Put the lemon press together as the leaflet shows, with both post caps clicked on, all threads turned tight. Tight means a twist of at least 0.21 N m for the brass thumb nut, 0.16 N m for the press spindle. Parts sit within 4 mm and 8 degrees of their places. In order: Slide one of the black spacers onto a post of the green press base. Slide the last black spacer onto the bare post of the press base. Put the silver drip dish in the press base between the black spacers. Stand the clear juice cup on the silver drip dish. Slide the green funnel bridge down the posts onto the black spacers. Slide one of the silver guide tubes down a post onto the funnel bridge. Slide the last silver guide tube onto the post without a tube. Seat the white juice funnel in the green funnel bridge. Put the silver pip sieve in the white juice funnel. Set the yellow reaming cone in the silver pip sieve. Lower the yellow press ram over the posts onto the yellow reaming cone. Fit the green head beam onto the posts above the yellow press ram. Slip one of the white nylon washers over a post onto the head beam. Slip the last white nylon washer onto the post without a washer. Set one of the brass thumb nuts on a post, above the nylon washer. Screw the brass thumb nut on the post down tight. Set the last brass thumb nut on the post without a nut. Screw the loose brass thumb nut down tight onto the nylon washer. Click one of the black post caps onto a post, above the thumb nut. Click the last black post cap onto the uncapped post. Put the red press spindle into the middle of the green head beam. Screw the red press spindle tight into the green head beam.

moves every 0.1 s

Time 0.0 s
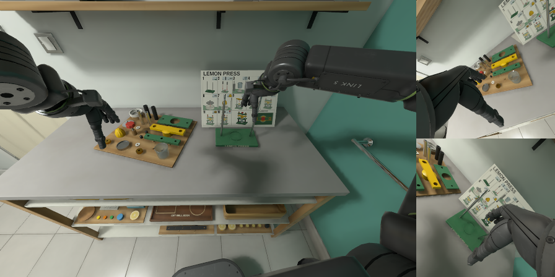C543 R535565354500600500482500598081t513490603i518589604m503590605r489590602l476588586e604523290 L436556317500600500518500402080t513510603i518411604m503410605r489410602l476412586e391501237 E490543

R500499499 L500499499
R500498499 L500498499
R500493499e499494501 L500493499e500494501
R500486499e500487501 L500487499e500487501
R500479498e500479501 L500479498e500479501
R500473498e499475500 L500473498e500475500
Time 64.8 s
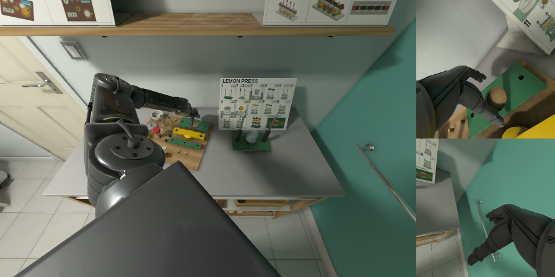C552 R624562266500600500575500567081t513490603i518589604m503590605r489590602l476588586e606520174 L478650402500600500472500404080t513510603i520413605m505411605r492466555l482468550e428560339 E548552

L500515499
L500515499
L500513499
L499508499
L500505498t500496501i500503500m500502499
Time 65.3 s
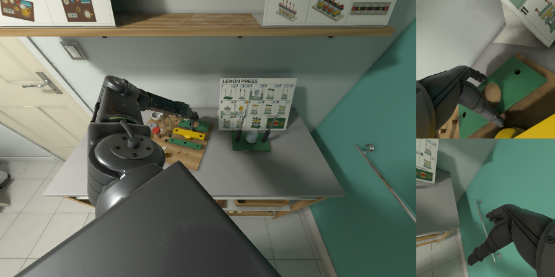C552 R624563266500600500575500567081t513490603i518589604m503590605r489590602l476588586e606520174 L478656402500600500472500404080t513510603i520413605m505411605r492466555l482468550e432562340 E548552

Lt500494501i500505500m500508499
L500501499t500495501i500504500m500505500
Lt500499500i500498499m500506500
Lt500493503i500501500m500503501
Lt500480505i500506502m500509501r500500498l501499498
Lt501468504i499513503m500513500
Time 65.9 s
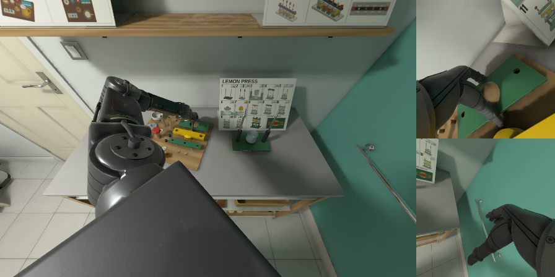C552 R624563266500600500575500567081t513490603i518589604m503590605r489590602l476588586e606520174 L478657403500600500472500404080t512510603i520415606m505418605r492466555l482468550e432563340 E548552

Lt501466503i499514502m500515499r500500497
Li499514502l500500498
Lm500516499r500500498
Lr500500498l500500498
Lr500500498l500500498
hold
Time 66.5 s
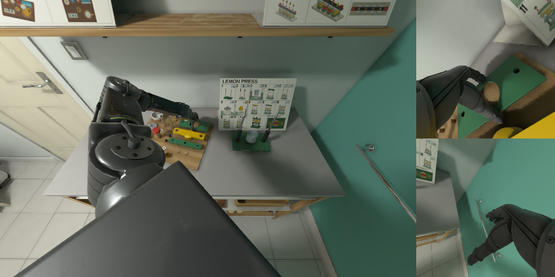C552 R625563266500600500575500567081t513490603i518589604m503590605r489590602l476588586e606520174 L478657402500600500472500404076t512506604i519417606m506418605r492466551l482467546e432563340 E548552

L499499500i500513502r500500498l500499498
L500488499500499499500
L501474500
L506455500501498499500m499516499r499499499l500499499
L512442499501498500500
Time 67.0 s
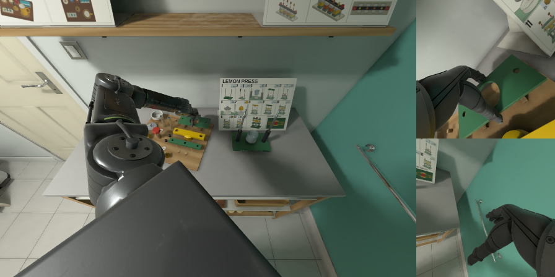C552 R624563266500600500575500567081t513490603i518589604m503590605r489590602l476588586e606520173 L479650402501600500473500404076t513506605i520417606m506418605r492466548l482465544e429559338 E548552

L521438498500497500500
L528438497500497500500
L536442497500497500500r500499499l500500499
L540445496500497500500
L545449494499496500500
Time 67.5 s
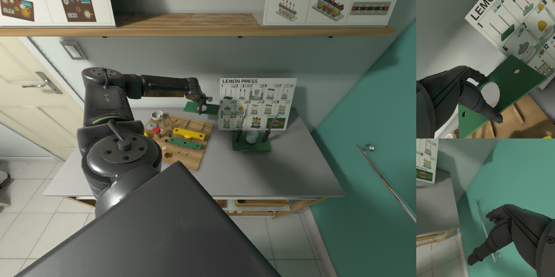C552 R625563266500600500575500567081t513490603i518589604m503590605r489590602l476588586e606520174 L493622402500600500479500402076t513506605i520417606m505418605r491465547l482465543e427554338 E548552

L547453491499496500500
L550456489500496500500e529497516
L552459487500496500500e535497517
L554461485501496500500e539495517
L554464482500496500500e542494516
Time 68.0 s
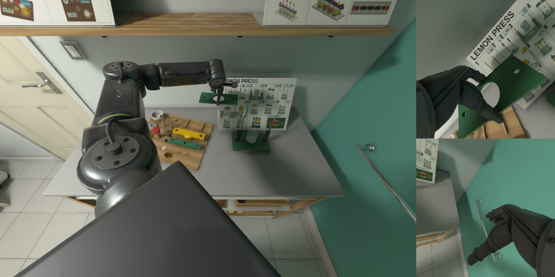C552 R624562266500600500575500567081t513490603i518589604m503590605r489590602l476588586e606520174 L516604397500600500485500401076t513506605i520417606m505418605r491465547l482465543e439553344 E548552

L555468479500496500500e547492515
Re500500500 L555471476500496500500e549485512
L556474473500496500500e551476509
L556477470500496500500e553464505
L554481468500496500500e557462501
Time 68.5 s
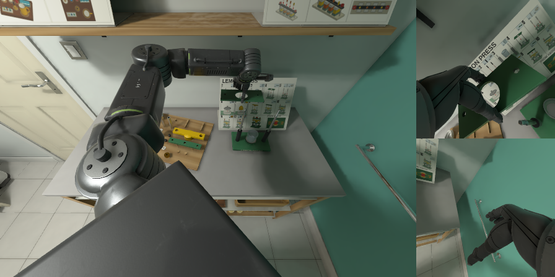C552 R624562266500600500575500567081t513490603i518589604m503590605r489590602l476588586e605520174 L540593386500600500492500400076t513506605i520417606m505418605r491465547l482465543e460545349 E548552

L553486465501496500500e558464496
L550495463e556467491
L544505464500498500500e554473488
L530513473500498500500e541480488
L516518484t500470502i499514502r500499500e528488491
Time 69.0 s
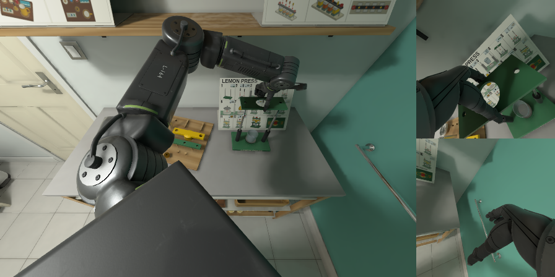C552 R624562266500600500575500567081t513490603i518589604m503590605r489590602l476588586e605520174 L559593373500600500496500400076t513506605i520417606m505418605r491465547l482465543e483531346 E548552

L505514494e515495495
L500507498
hold
hold
hold
hold
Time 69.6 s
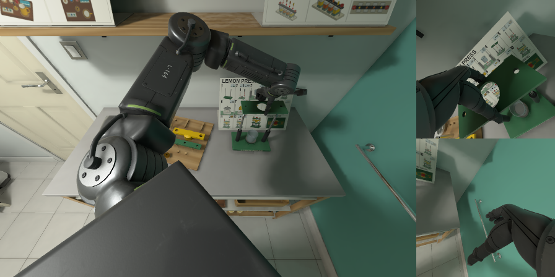C552 R624562266500600500575500567081t513490603i518589604m503590605r489590602l476588586e605520174 L560597371500600500496500400076t512506605i519417606m505418605r492464547l482465542e486530345 E548552

hold
L498498499
L497498500
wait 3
L499499499
L500500498500500501500
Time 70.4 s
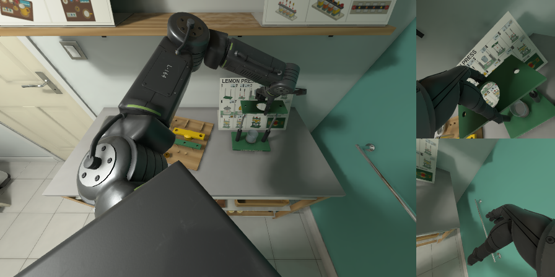C552 R624562266500600500575500567081t513490603i518589604m503590605r489590602l476588586e605520174 L560597372500600500496500400076t512506605i519417606m505418605r492464547l482465542e486530345 E548552

L500501498499500502500
L500502498
L500504499
L499505499
L499506499
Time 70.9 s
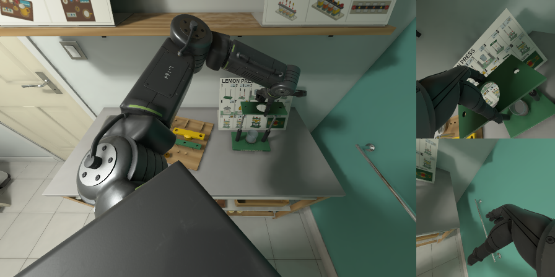C552 R624562266500600500575500567081t513490603i518589604m503590605r489590602l476588586e605520174 L560599371498600499496499400076t512506605i519417606m505418605r492464547l482465542e487531345 E548552

L499505499t500471502
L499505499
L499505499
L498505499
L498505499
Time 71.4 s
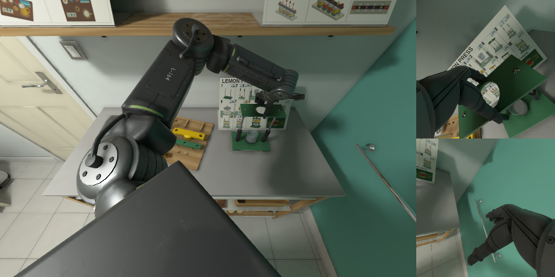C552 R624562266500600500575500567081t513490603i518589604m503590605r489590602l476588586e605520174 L560602371498600499496499400076t512506605i519417606m505418605r492464547l482465542e488532345 E548552

L498505499
L499506499
L499506500
L499505500
L499505499
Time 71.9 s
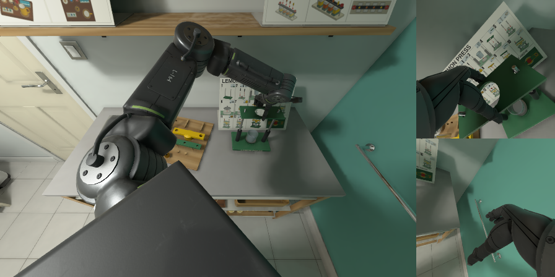C552 R624562266500600500575500567081t513490603i518589604m503590605r489590602l476588586e605520174 L560605371498600499496499400076t512506605i519417606m505418605r492464547l482465542e488534345 E548552

L499505499
L499505499
L499505499
L499505499
L499505499
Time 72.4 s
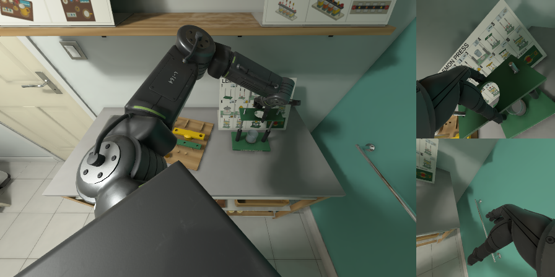C552 R624562266500600500575500567081t513490603i518589604m503590605r489590602l476588586e605520174 L560608371498600499496499400076t512506605i519417606m505418605r492464547l482465542e489535345 E548552

L499505499
L498503499
L498501499
hold
hold
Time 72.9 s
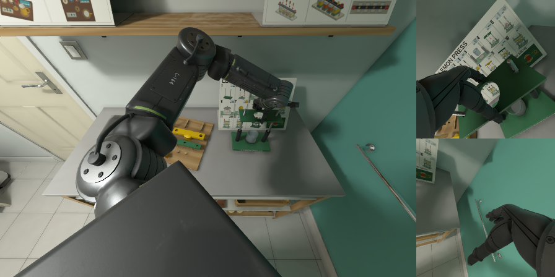C552 R624562266500600500575500567081t513490603i518589604m503590605r489590602l476588586e605520174 L560610371498600499496499400076t512506605i519417606m505418605r492464547l482465542e489536346 E548552

L499505499t500472502
L499512499e507505499
L499520499e508509499
L500525499e509513499
L499531499e510518499
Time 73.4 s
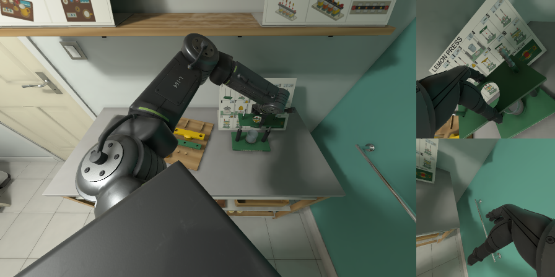C552 R624562266500600500575500567081t513490603i518589604m503590605r489590602l476588586e605520174 L560618371498600499496499400076t512506604i519417606m505418605r492464547l482465542e491539345 E548552

L499535499e512520498
L498534499500500500500
L499528499
L499523499
L499520499
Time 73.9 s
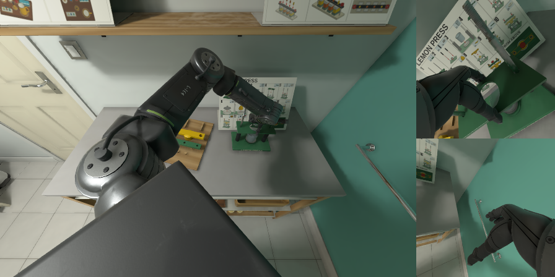C552 R624562266500600500575500567081t513490603i518589604m503590605r489590602l476588586e605520174 L560631371498600499496499400076t512506604i519417606m505418605r492464547l482465542e495547345 E548552

Re501499502 L499515499e502517499
L499510500e499515500
L498505499
L498502500
L499500499
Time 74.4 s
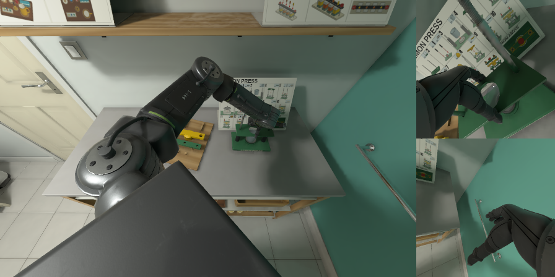C552 R624562266500600500575500567081t513490603i518589604m503590605r489590602l476588586e605520174 L560636371498600499496499400076t512506604i519417606m505418605r492464547l482465542e495552345 E548552

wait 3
L499499500t500487502i500507501m500508500
Lt501500500i500501500m500500501
L499498500t500501500i500499500m500499500
L499498499t500501500i500498500m500498500
Lt500501500i500498500m500498500
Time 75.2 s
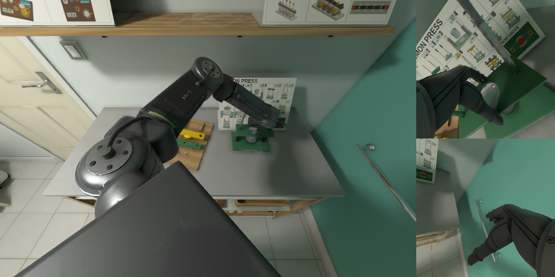C552 R624562266500600500575500567081t513490603i518589604m503590605r489590602l476588586e605520174 L560636371498600499496499400080t512509604i519415606m505416606r492464547l482465542e495552345 E548552

L499497499t500501500m500497500
L499485500i500499500
L498469500
L497453501m500497500r500500501l500500501
L495443503t501498501i500501500m500502500r500502508l501502508e486469503
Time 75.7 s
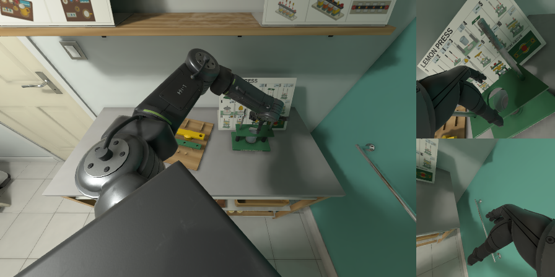C552 R624562266500600500575500567081t513490603i518589604m503590605r489590602l476588586e605520174 L560624372498600499496499400080t512510603i520414605m505413606r492464548l481465543e492547346 E548552

L492438508t501492501i500507500m500508499
L488437512t501487501i500511500m500511499
L482440517i501511500m500511500
L475445523500500500500i501511499m500512500
L467454529i500511500m500512500e464481502
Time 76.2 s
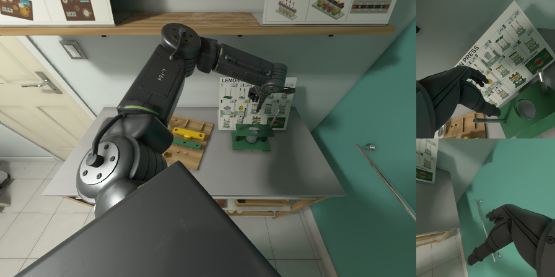C552 R624562266500600500575500567081t513490603i518589604m503590605r489590602l476588586e605520174 L553598379498600499496499400054t513496606i520430605m505429605r492466555l482467550e481535347 E548552

L459463533t499497498i500511500m500512500
L453474534t499492499i500505500m500505500
L448485534t500489500i500504500m500504500
L445495532t500499500m500501500
L442502530t500496500i500505500m500505500r500500499l500500499e454509497
